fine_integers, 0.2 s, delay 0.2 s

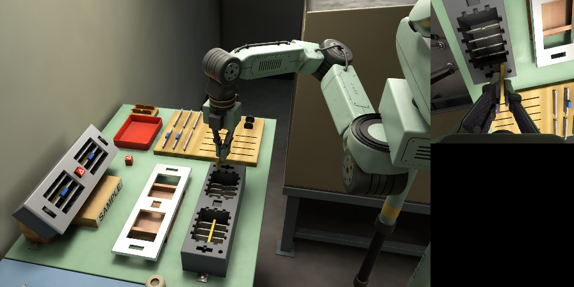R 581 -92 91, 0 0 -100, 97 -22 0, 5. Base. Camera 428 666 706, 18 -78 -61, -98 -21 -2
58064,-9238,9101,24573,19560,72,489,0,0,0

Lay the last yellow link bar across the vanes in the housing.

56749,-2990,8790,22296,22141,-21,0,-9,3,-1
